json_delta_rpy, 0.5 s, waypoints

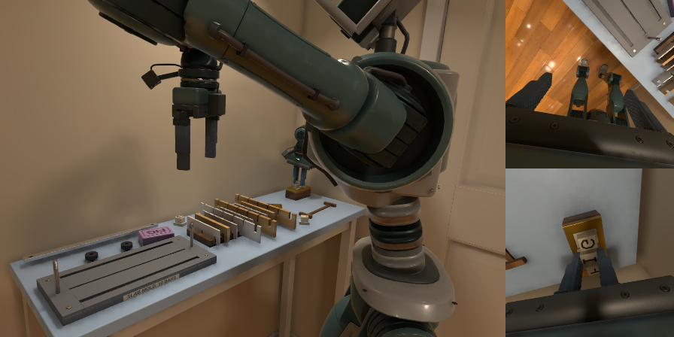R 239 -673 69, 4 -16 -99, 87 -47 12, 23. L 340 138 300, 0 0 -100, 0 -100 0, 110. Base. Camera 97 696 414, 24 -95 -21, -97 -25 4

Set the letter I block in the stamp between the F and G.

{"right": {"position": {"x": 1.5, "y": -3.2, "z": -9.3}, "rotation": {"roll": 9.5, "pitch": 2.8, "yaw": 0.2}, "grip": 0.00}, "left": {"position": {"x": 0.0, "y": -0.2, "z": 0.0}}}
